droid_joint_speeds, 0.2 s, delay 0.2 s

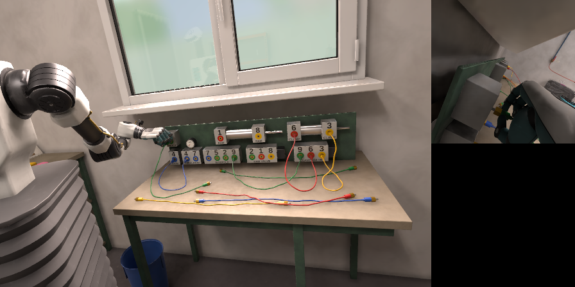R joints 43 4 44 -63 -101 114, 527 -439 142, -3 -54 -84, -43 -75 50, 0, tips 18 36 106, 18 57 108, 7 45 63, -10 42 56, -22 42 51. Torso joints 335. Base. Camera -694 -437 478, 94 -18 -29, -23 -96 -14

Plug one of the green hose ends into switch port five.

[0.30, 0.01, -0.56, 0.05, -0.04, 0.45, 1.00, 0.000, 0.000, 0.000, 0.000, 0.000, 0.000, 0.000, 0.000, 0.000, 0.000, 0.000, 0.000, 0.000, 0.000, 0.000, 0.000, 0.000, 0.000, 0.00]
